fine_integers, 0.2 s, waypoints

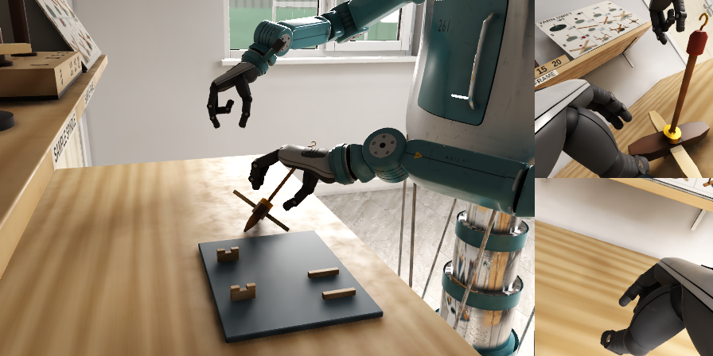R 472 -270 176, 4 42 -90, 100 -9 0, 24, tips 15 20 124, 15 74 126, 6 44 74. L 420 -41 94, 42 -40 -82, -74 37 -56, 49, tips 15 -15 125, 24 -79 126, 6 -79 125. Base. Camera 582 716 388, -18 -93 -33, -98 19 1
47199,-26951,17644,-20743,-18935,-4631,2437,1480,1951,12437,1518,7414,12550,628,4362,7381,41965,-4109,9432,-14292,24603,-8695,4947,1491,-1458,12459,2387,-7907,12555,632,-7903,12506,0,0,0

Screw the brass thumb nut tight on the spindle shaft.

47192,-26963,17641,-20749,-18935,-4626,2497,1488,1930,12438,1512,7386,12550,625,4362,7381,40910,-1980,11533,-16020,24609,-8284,4995,1506,-1378,12458,2385,-7941,12557,628,-7923,12501,1,0,0
